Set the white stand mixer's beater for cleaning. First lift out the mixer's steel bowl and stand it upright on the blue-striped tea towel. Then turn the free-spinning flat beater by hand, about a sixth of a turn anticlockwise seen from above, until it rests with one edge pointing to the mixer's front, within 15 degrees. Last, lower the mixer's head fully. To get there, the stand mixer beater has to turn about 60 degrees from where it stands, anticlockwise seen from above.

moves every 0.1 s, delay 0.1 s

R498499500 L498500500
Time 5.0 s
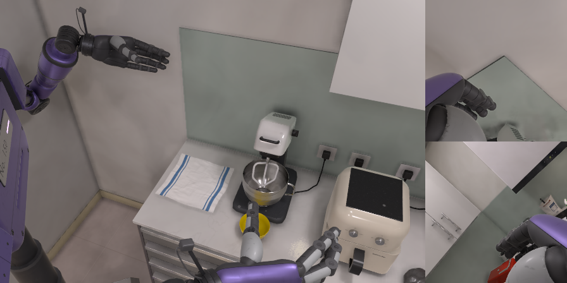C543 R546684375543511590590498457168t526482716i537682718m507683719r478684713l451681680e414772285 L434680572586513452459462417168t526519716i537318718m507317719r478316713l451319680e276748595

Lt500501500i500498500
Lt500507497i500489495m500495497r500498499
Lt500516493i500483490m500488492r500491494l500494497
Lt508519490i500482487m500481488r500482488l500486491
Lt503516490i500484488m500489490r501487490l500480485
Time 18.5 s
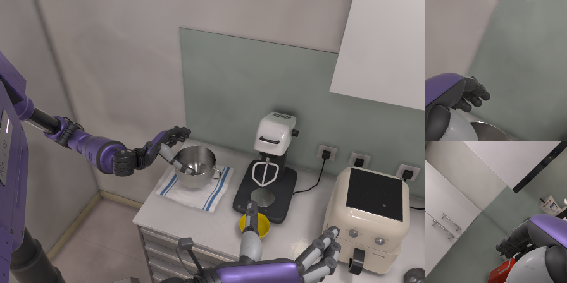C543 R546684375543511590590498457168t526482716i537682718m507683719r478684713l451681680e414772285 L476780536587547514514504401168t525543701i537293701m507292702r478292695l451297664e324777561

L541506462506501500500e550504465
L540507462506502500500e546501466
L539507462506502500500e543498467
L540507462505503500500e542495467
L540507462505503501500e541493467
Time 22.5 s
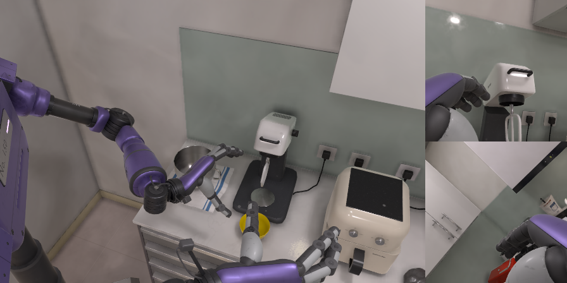C543 R546684375543510590590498457168t526482716i537682718m507683719r478684713l451681680e414772284 L518763484581559506475543413168t525543701i537293701m507292702r478292695l451298664e388741551

L496450533506512508500e493462555
L496449533506512508500e490459552
L495450533506512508500e488457549
L500452533506512508500e487456545
L507457533507513509500e487456540
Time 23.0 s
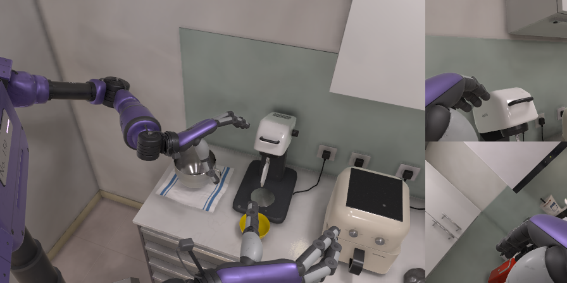C543 R546684375543510590590498457168t526482716i537682718m507683719r478684713l451681680e414772284 L516739501570571495448545427168t525543701i537293701m507292702r478292695l451298664e381719580

L521468530507513509500e491459530
L535482527506513508500e498466517
L544496521505511506500e506478503
L546505516504508504500e512488493
L536511507502505501500e514499487
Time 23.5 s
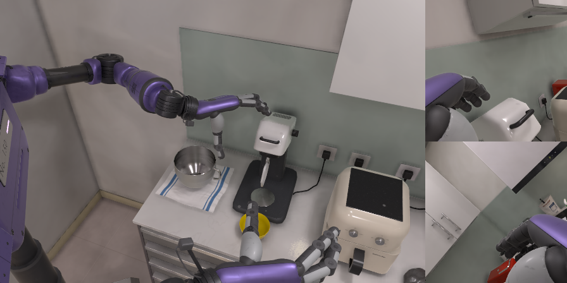C543 R546684375543511590590498457168t526482716i537682718m507683719r478684713l451681680e414772285 L534733513553584488425540448168t525543701i537293701m507292702r478292695l451298664e380700589

L522515501502503499500e511507487
L506518494503501497500e509514487
L495519488505499497500e509516486
L490522483508500498500e511514484
L489523481510501500500i500501501
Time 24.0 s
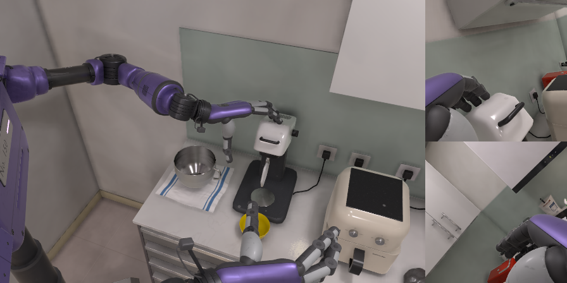C543 R546684375543511590590498457168t526482716i537682718m507683719r478684713l451681680e414772285 L539742510552585492422544455168t525543701i537292700m507290701r478292695l451298664e383702586

L488525480510501502500m500503501
L488526481511501502500
L490526483510501503500i500503501m500504501
L491524485509501503500i500503501m500504501e514505482
L492521488508501503500m500504501e513502484
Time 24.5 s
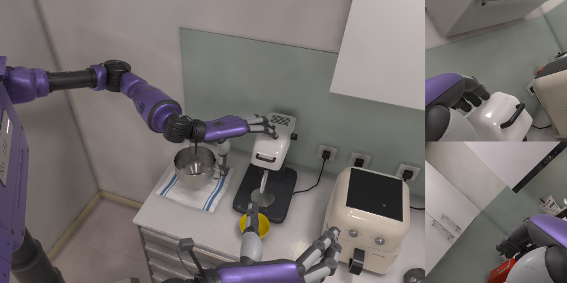C543 R546684375543511590590498457168t526482716i537682718m507683719r478684713l451681680e414772285 L534755503550586507420549465168t526543701i537293701m507292701r478292695l451298664e388706579

L493518491507501503500i500502501m500504501
L494515493505500503500
L495513495504500502500
L496510496503500501500i499501501m500503501
L497506496502500501500i500499500m500499500
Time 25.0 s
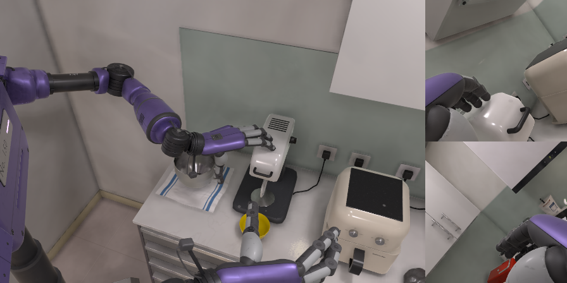C543 R546684375543511590590498457168t526482716i537682718m507683719r478684713l451681680e414772285 L531763500548586516419550471168t525543701i537295702m507295702r478292695l451298664e391708575

L498503498m500498500
Li500499499m500498500
hold
hold
L498495499
